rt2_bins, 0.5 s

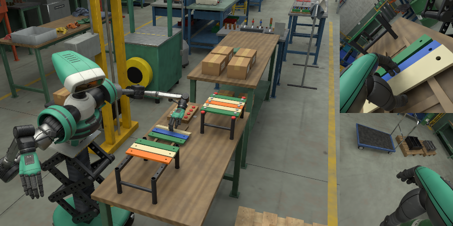R 285 -575 305, 0 1 -100, 70 -71 0, 96, tips 15 -12 123, 21 106 124, 4 106 125, -13 107 122, -28 104 102. L 443 426 38, -1 -29 -96, 6 95 -29, 51, tips 15 -14 124, 24 -80 126, 6 -80 125, -10 -40 66, -21 -39 60. Base. Camera 1173 -1295 1179, -35 80 -48, 92 39 -2

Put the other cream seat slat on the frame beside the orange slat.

0 128 128 128 128 128 128 0 128 128 128 128 128 128 128 128 128 128 128 128 128 128 128 128 127 125 128 128 128 151 128 122 128 128 132 128 128 132 128 128 128 128 128 128 128 128 128 128
